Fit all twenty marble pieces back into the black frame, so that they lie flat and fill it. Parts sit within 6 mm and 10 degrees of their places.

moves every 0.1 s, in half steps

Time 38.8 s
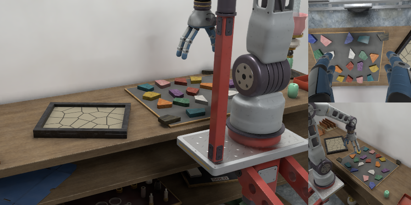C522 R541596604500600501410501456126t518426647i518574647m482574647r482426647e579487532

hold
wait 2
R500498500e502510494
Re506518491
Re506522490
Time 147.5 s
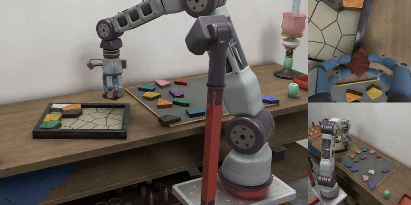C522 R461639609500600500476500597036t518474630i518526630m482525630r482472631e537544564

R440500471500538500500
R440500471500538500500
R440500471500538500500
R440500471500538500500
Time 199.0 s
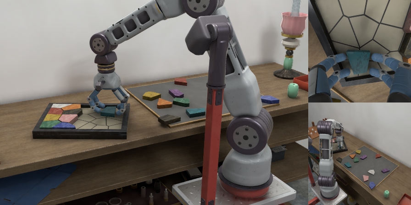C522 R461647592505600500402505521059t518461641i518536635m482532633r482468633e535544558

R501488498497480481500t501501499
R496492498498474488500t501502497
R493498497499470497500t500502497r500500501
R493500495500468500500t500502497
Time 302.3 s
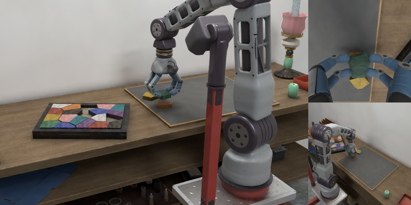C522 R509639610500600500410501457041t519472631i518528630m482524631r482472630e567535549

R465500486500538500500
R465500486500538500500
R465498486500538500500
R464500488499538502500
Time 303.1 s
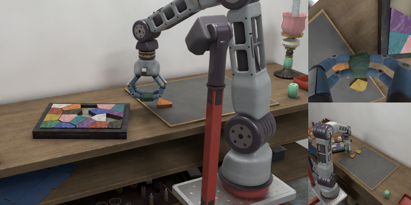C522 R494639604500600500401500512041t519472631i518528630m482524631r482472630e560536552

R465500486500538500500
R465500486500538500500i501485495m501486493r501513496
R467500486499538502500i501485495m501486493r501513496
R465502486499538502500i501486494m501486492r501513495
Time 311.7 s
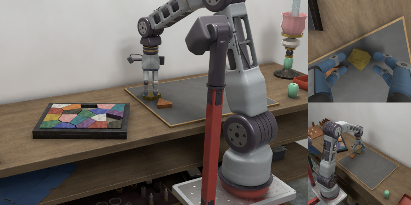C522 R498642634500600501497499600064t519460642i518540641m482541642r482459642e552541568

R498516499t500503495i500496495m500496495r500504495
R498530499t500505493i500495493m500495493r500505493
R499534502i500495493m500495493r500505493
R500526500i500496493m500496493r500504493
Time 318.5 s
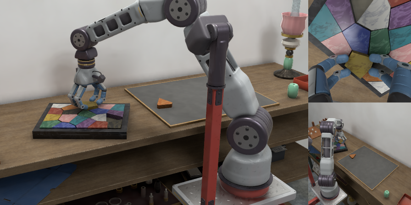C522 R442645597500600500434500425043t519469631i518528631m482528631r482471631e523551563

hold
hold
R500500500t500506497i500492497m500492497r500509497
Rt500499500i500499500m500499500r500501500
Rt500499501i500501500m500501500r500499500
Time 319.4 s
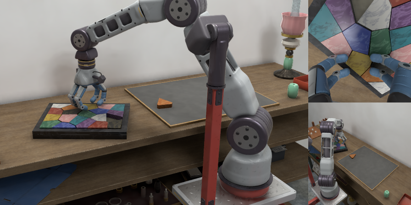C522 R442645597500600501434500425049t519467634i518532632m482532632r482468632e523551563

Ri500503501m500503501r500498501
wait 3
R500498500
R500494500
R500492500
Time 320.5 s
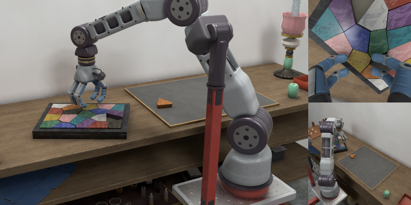C522 R442642597499600501434500425051t519467633i518534633m482534633r482467633e524550562

hold
hold
hold
R506492500t500496504i500503504m500503504r500497504
R517482505t500496505i500504506m500504506r500496506
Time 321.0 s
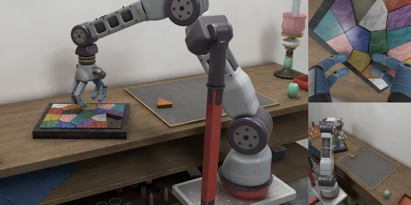C522 R443641597500600501434500425053t519466634i518535634m482535634r482466634e524550562

R537478511m500503504r500497504
R557482514i500501502m500501502
R579488519
R591492522
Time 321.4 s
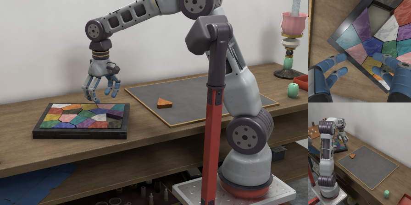C522 R457637601499600501434500425059t519463638i518538638m482538638r482463638e534545561

R596494524501498498500t500499500
R598496525
R598498525
R598498525
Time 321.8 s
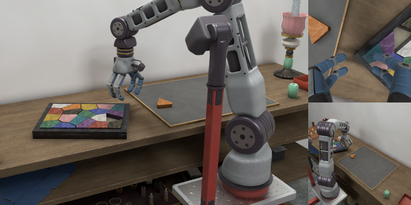C522 R478637606500600501434500424059t519462638i518538638m482538638r482463638e548539558

R596498524
R597500522
R598504525
R593508525
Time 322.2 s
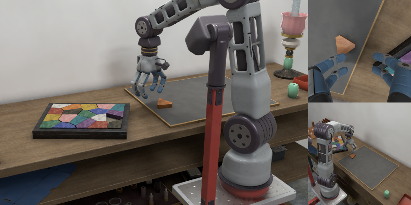C522 R499638611500600501434500424059t519462638i518538638m482538638r482463638e560536554

R580516520
R563524515
R537526509
R516522504
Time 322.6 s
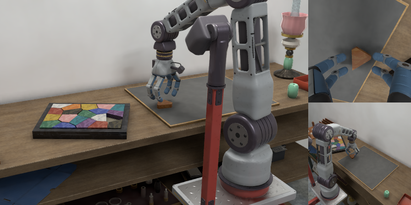C522 R511642613500600501435501424059t519462638i518538638m482538638r482463638e565535552

R504514502
hold
R500500500
hold
R500502500t500502498i500498498m500498498r500502498
R500512500t500505493i500495493m500495493r500505493
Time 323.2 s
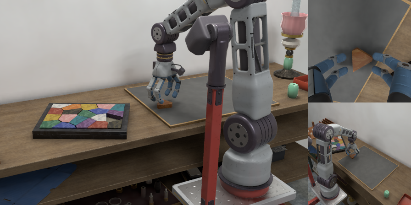C522 R511644613500600501435501424058t519463637i518537638m482537638r482463637e565536552

R500524500500502500500i500495493
R501528498i500496495m500496495r500504496
R503524499t500501499i500496498m500496498r500504499
R500514500i500496499m500496499r500504499
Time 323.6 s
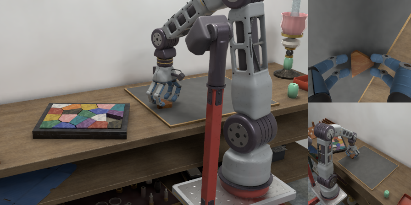C522 R511649613500600501434501425048t519467631i518531631m482531631r482469631e563536554

R500506500t500502500i500495500m500495500r500505500
R500502500t500503500i500495500m500495500r500505500
Rt500504500i500495500m500495500r500505500
Ri500495500m500498500r500500499
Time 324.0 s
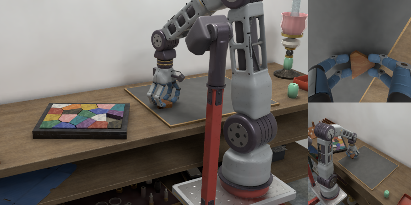C522 R511650613500600501434501425039t519471631i518526631m482526631r482474631e563536555

Rt500505500i500499500m500501500r500499500
Rt500505500m500501500
Rt500501499i500497499m500497499r500503499
Rt500503498i500490497m500490497r500509497
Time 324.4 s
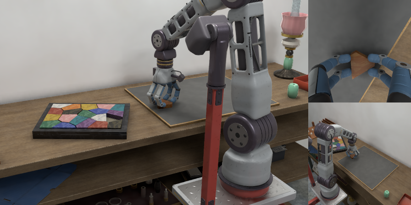C522 R511650613500600501434501425035t519474631i518525631m482527631r482473631e563536555

Rt500505497i500487495m500486495r500512496
Rt500506497m500488495r500511496
hold
R500500500
R500496500
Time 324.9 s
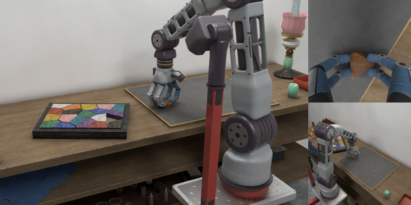C522 R511649613500600501434501425035t519473630i518524631m482525631r482474630e563536555

R500490500
R498476499
R495464496500498500500
R476460479500496500500
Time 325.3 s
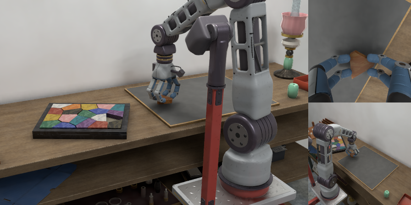C522 R510644613500600501435501424035t519473630i518524631m482525631r482474630e564536553

R456464460500494500500t500507497i500487494m500487494r500512495
R438476445500492500500t500508496i500486493m500486493r500514494
R429486437500490500500t500509496i500484492m500484492r500515493
R426494431498490499500
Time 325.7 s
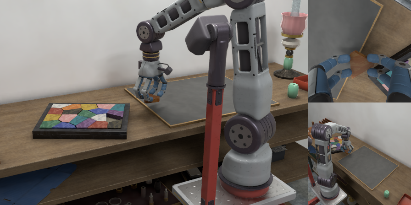C522 R497639600501600501439502420035t519473630i518524631m482525631r482474630e564535550

R426498431500492500500r500515494
R426502433499492502500
R426502433499490502500
R426502433497490501500
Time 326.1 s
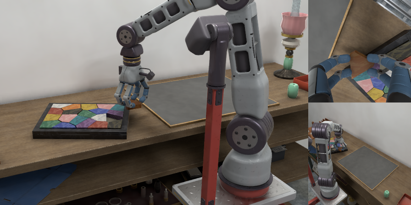C522 R481639586501600502445502416035t519473630i518524631m482525631r482474630e557536550

R428504434498490499500
R437508442500492500500
R448510453499494502500
R467512469499496502500
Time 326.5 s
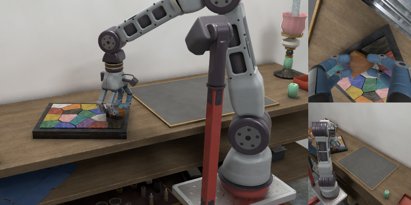C522 R469641575501600501449502414035t519473630i518524631m482525631r482474630e548538549

R483514484499496502500
R494510493
hold
hold
hold
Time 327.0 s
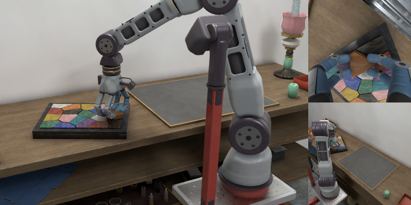C522 R466643573500600501451501413034t519473630i518524631m482525631r482474630e546539549

R499500502
R499502502498500499500
R499504502
R499508502
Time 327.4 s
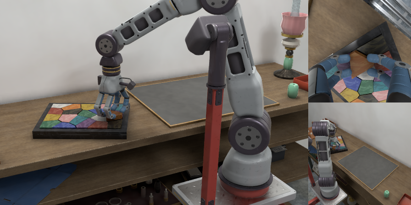C522 R466643573500600500451500413034t519473630i518524631m482525631r482474630e546539549

R500510500
R500512500
R500508500
hold
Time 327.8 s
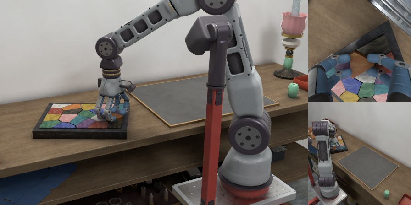C522 R466646574500600500451500413034t519473630i518524631m482525631r482474630e545539550

hold
Rt500507498i500488495m500488495r500512496
Rt500502499i500496498m500496498r500504499
Rt500499500i500501500m500501500r500499500
hold
Rt500499500
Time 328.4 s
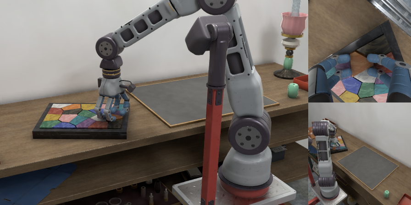C522 R466646574500600500451500413036t519473631i518524631m482525631r482473631e545539550

Rt500497500i500505500m500504500r500497500
Ri500506500m500505500r500497500
hold
hold
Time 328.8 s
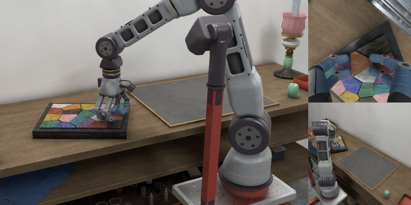C522 R466645574500600500451500413043t519470631i518529631m482529631r482471631e545539550

hold
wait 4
R500496500
R500494500
R500490500
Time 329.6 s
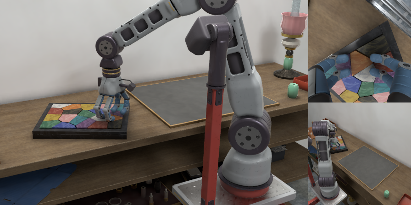C522 R466645574500600500451500413045t519470631i518530631m482530631r482470631e545539550

R500488500
R500486500
hold
R500496500
